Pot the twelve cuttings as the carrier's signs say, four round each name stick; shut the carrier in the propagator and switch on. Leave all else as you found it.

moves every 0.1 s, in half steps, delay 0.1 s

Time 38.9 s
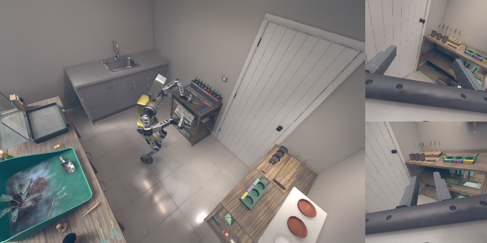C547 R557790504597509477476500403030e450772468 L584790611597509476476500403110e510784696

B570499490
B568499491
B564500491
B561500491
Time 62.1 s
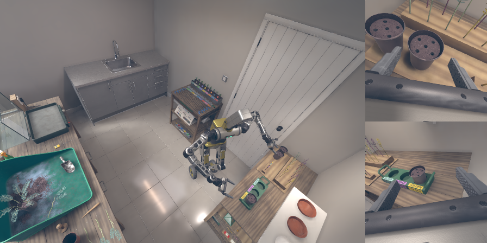C547 R645823364591526468467500406110e545793431 L816853494572550452444500417093e748796580

L532542479
L537536475
L535530475
L531524479
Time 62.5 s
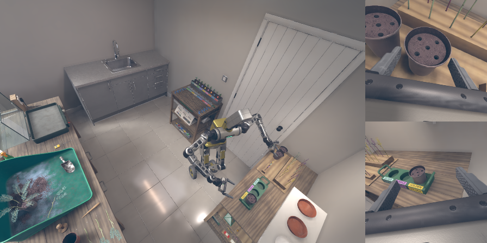C547 R645823364591526468467500406110e545793431 L823862490572550452444500417093e755801574

L525516486
L517510489
L509506494
hold
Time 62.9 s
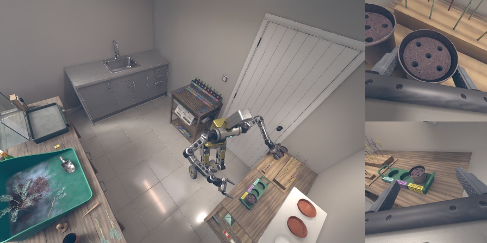C547 R645823364591526468467500406110e545793431 L829866486572550452444500417093e760802568

hold
hold
L500500500500500500496
hold
L500500500500500500496
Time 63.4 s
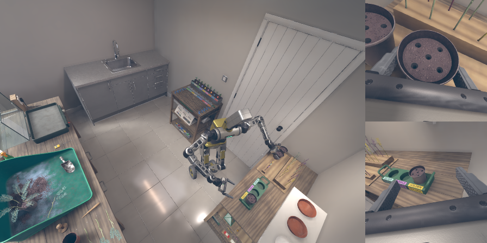C547 R645823364591526468467500406110e545793431 L829866486572550452444500417089e760802568

hold
L500500500500500500496
hold
L500500500500500500496
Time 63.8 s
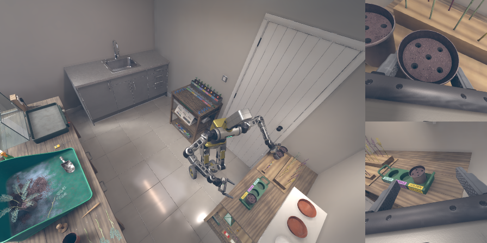C547 R645823364591526468467500406110e545793431 L829866486572550452444500417081e760802568

hold
L500500500500500500496
hold
L500500500500500500496
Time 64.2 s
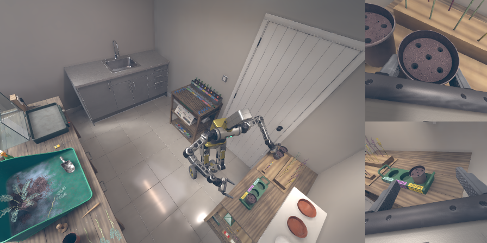C547 R645823364591526468467500406110e545793431 L829866486572550452444500417074e760802568

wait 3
L500492500
L500480500
L499460498e492490512
L498440501e488482518
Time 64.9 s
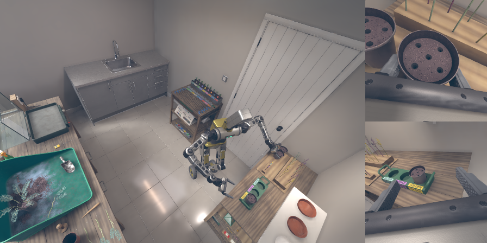C547 R646823364591526468467500406110e545793431 L829863486572550452444500417074e760801568

L500420500e487472520
Re501498502 L500406500e486464519
Re502500499 L499400498e485462517
L497400497e484466515
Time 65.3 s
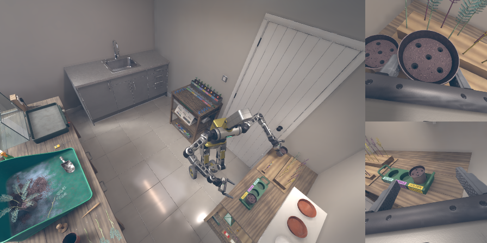C547 R645823364591526468467500406110e545792431 L829846486572550452444500417074e757796572

L487416484
L470446467499502498500
L452472444499506498500
L435492429500508500500
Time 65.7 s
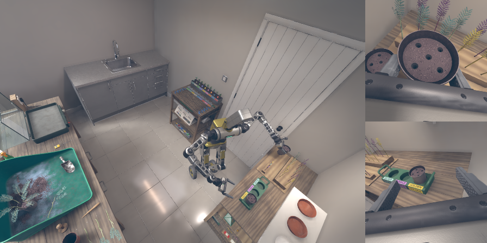C547 R646823364591526468467500406110e545793431 L824831482572550451443500417074e755790573

L425504420500508500500
L422508417500508500500
L421508415498508501500e540522443
L421508415498508501500
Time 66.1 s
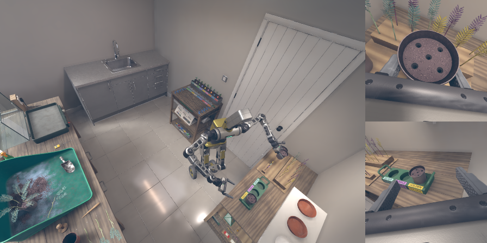C547 R646823364591526468467500406110e545793431 L808832465568550447439500421074e761792566

L421506415500510500500
L422508417500510500500
L422508417500508500500
L422508417500508500500
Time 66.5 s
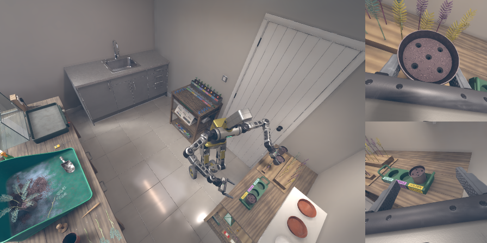C547 R646823364591526468467500406110e545792431 L791834447565550443434500425074e770796551

L421508415500510500500
L422508417500510500500
L420508418500508500500
L422506417500508500500e497514389
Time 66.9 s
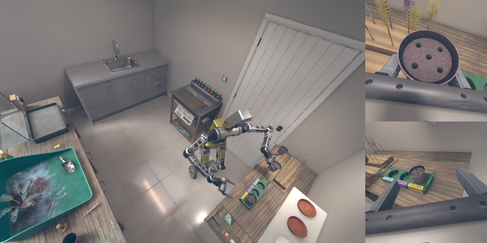C547 R646823364591526468467500406110e545792431 L774836429561550439429500429074e774801529

L422506417498508501500
L422506417500508500500
L420508418500510500500
L420508418500510500500
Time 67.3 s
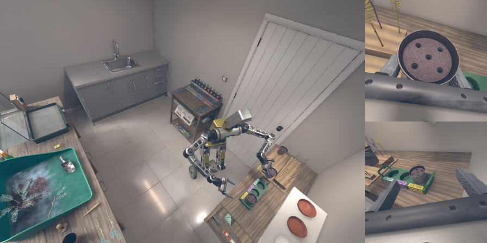C547 R646823364591526468467500406110e545793431 L757837411557550435425500434074e772805505

L420508418500508500500
L420508418500508500500
L420506418498510501500
L422506417498510501500e441504422
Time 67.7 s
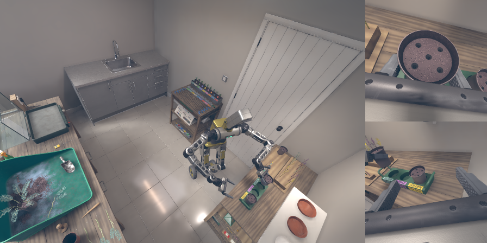C547 R645823364591526468467500406110e545793431 L740839393553551432421500438074e763808484

L429512425500508500500e441504431
L438524436499508498500e443508443
L457540457
L479556478
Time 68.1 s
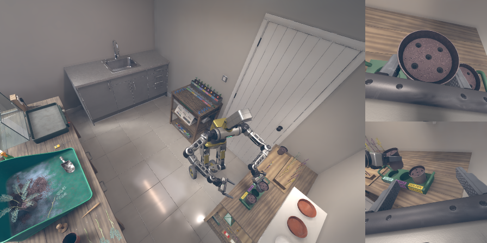C547 R645823364591526468467500406110e545793431 L726843378550550429418501443074e750809469

L495558493
L500544500
L501526502
L501512502
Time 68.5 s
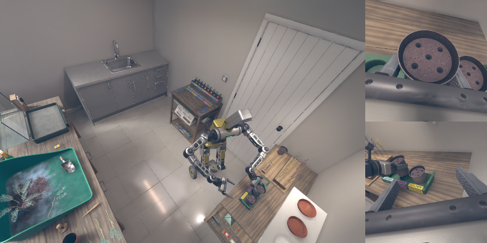C547 R646823364591526468467500406110e545793431 L724854376549550429418500443074e746815467

hold
hold
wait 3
L500496500
hold
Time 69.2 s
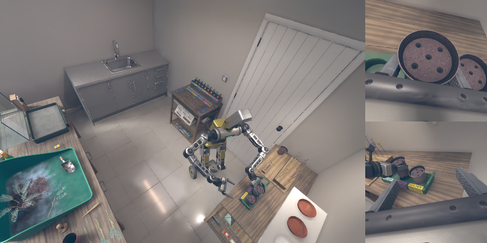C547 R645823364591526468467500406110e545793431 L724855376549550429418500443074e746816468

hold
hold
L501510502
L501522502
L501536502
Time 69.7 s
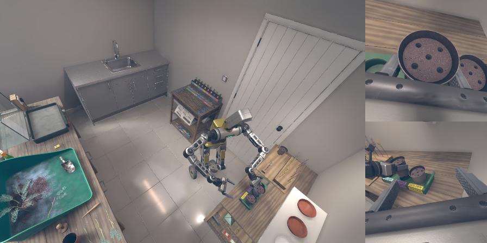C547 R645823364591526468467500406110e545793431 L724855376549550429418500443074e746816468

L498540501
L498538501
L500532500
L500526500
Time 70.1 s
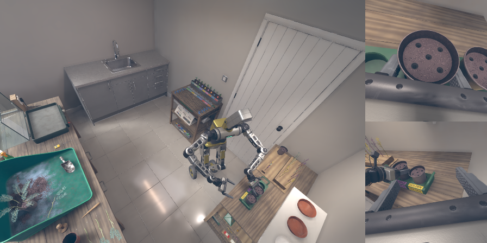C547 R645823364591526468467500406110e545793431 L725863376550550429418500443074e744820468

L500518500
L499508503
hold
hold
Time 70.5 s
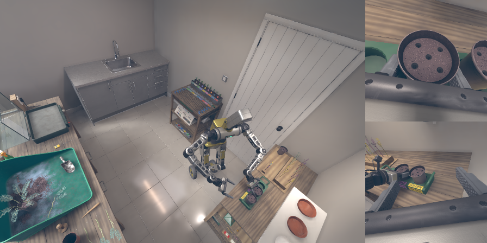C547 R646823364591526468467500406110e545793431 L724867376549550429418500443075e743822468

L500500500
L500500500500500500516
hold
hold
